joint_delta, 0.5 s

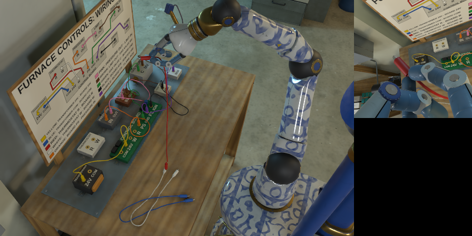R joints -94 -39 -50 82 136 -71 -11, 515 2 1404, 72 28 -63, -42 -55 -72, 14, tips 0 29 102, 7 -1 142, -8 -1 142. Torso joints 538. Base. Camera 138 685 2071, 26 -58 -77, -91 -41 1

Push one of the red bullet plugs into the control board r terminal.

R529393520447409391124499t500500500i485499492m515499492 B500500500
